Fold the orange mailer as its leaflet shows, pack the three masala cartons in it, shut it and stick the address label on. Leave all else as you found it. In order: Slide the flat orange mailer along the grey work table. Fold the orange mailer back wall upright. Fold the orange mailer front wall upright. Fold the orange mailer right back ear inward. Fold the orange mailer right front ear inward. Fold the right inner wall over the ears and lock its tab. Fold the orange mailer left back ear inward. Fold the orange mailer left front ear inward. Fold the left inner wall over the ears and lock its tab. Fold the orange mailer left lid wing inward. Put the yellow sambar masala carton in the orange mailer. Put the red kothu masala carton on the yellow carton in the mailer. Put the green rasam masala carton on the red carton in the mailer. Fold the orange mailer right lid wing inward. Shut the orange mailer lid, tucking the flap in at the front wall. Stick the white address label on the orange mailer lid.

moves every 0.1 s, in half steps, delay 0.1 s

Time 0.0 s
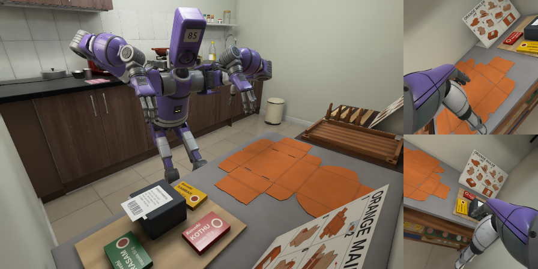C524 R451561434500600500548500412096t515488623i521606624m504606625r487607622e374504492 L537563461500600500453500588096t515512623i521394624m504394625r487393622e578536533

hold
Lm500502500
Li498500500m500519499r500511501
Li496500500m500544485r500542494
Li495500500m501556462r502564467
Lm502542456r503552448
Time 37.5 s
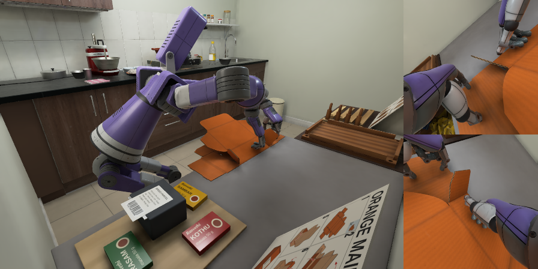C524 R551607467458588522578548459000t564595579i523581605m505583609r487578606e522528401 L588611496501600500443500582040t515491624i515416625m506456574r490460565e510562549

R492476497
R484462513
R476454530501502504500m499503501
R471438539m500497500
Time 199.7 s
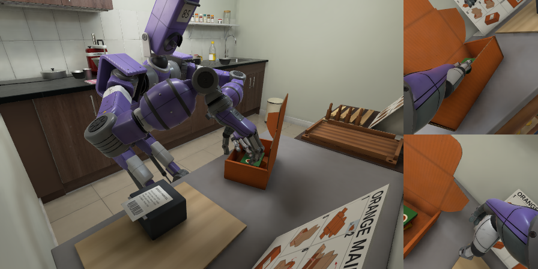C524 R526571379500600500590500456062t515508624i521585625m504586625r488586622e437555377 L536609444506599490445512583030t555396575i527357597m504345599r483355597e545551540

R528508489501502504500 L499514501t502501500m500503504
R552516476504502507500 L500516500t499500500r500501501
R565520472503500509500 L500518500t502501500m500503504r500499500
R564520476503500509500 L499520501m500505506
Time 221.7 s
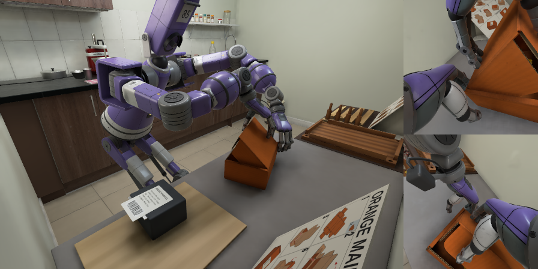C524 R553582442493600502595507470083t516497625i520596626m504596625r488593622e479547397 L576600445491599491476507597052t515487624i521420625m504420625r487419622e544519529

R496522501496498484500
R499514501497498491500e490504493
hold
hold
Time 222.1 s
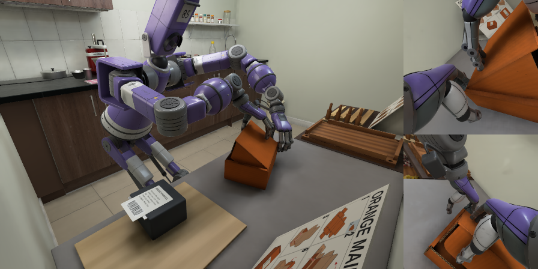C524 R552585443503600499596497471083t515497625i520596626m504596625r488593622e476548395 L576600445491599491476507597052t515487624i521420625m504420625r487419622e544519529

R503506497
R503508497500500500500
R503514497497500494500
R500520497496500490500t498506500i501498500
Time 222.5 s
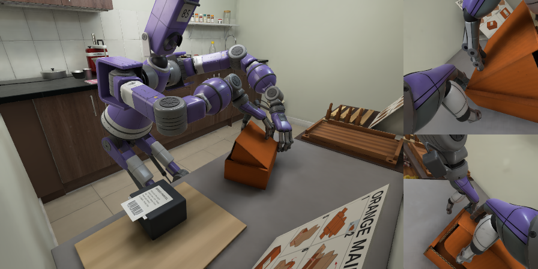C524 R552585443504600499595496470083t515497625i520596626m504596625r488593622e476549395 L576600445491599491476507597052t515487624i521420625m504420625r487419622e544519529

R499520499497500491500
R499518499499500496500
hold
Rt498504500
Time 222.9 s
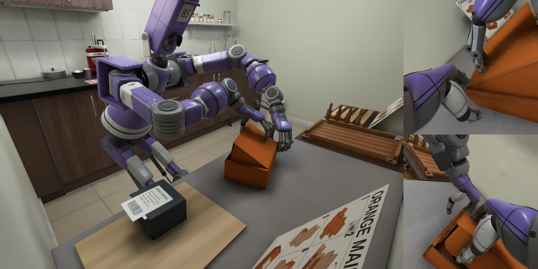C524 R552587443511599497595489470083t515498625i521596625m504596625r488593622e474551394 L576600445491599491476507597052t515487624i521420625m504420625r487419622e544519529

Rt498502500i501499500m500501500
Rt499501500
R501510499t499500500i500500501
R500512500
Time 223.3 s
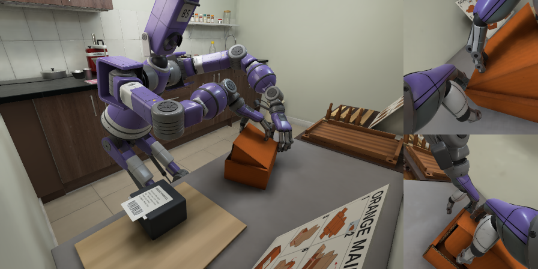C524 R552588443511599497595488470085t515497624i521597625m504597625r488593622e474551394 L576600445491599491476507597052t515487624i521420625m504420625r487419622e544519529

R496512501500500506500t499501500i500499500
R487510498503500511500t500502500
R483506497504500516500t500500501i500499499m500500501r500502500
R486506497506500520500t500498500i500500501m500500501r500503500
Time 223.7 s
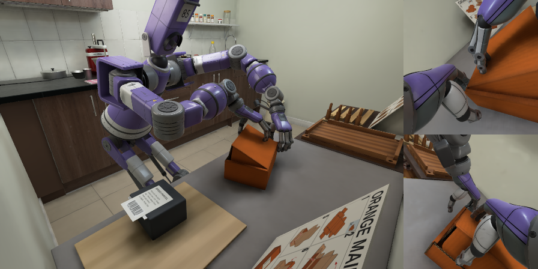C524 R550588443508600497595491470090t515495624i521600625m504600625r488593622e474551394 L577600445491599491476507597052t515487624i521420625m504420625r487419622e544519529

R490508499507500524500t500497500i500501500m500501500r500504500
R494512500505500523500t500497500i500501501m499501500r500504500
R497514500504502518500t500496499i500503499m499501500r500508500
R499516499504502516500i499502500m499500501r500507500
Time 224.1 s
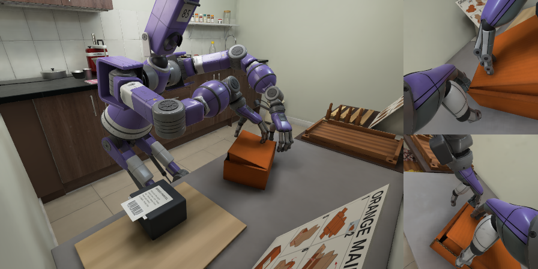C524 R548589444495600501595505470096t515492624i522602625m505605624r488597622e475550394 L577600445491599491476507597052t515487624i521420625m504420625r487419622e544519529

R500516497504500513500
Rm498497501
hold
Rm498496502
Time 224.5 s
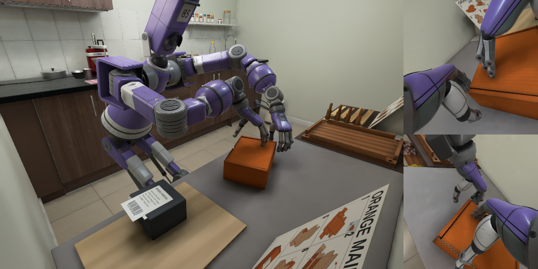C524 R547590444488599503595512470096t515490624i521604625m505606624r487604622e476550396 L576600445491599491476507597052t515487624i521420625m504420625r487419622e544519529

hold
Rm499496502
Rt500501500m499495502
R500504497 L503496500
R497476500e506480500 L517472503
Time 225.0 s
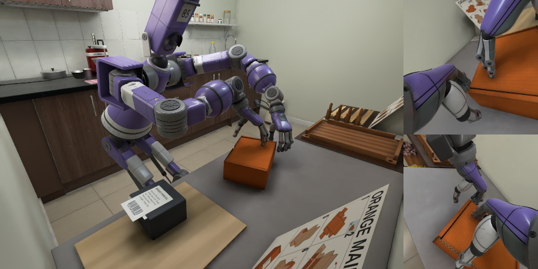C524 R547590444489599503595512470096t515490623i521604625m504606625r487604622e476550396 L577600445491599491476507597052t515487624i521420625m504420625r487419622e544519529

R492444500m498494501e507464499 L532444507
R483428494m500500499e497462491 L524432516
R472432486m501502499e486466483 L507430521e494470531
R466434480m501503499e480466480 L500430523e491472537
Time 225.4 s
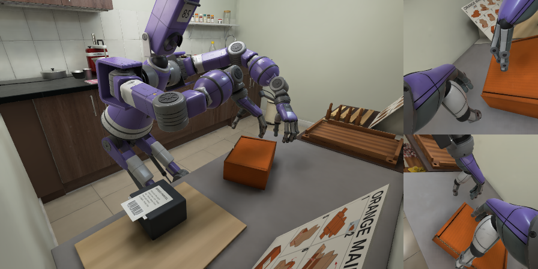C524 R543577442487599504595513470096t515491623i521604625m503602626r487604622e475543393 L581587448491599490476507597052t515487624i521420625m504420625r487419622e543514533

R466440480 L498436521e493478535
R479462487 L500460514
L500486506
hold
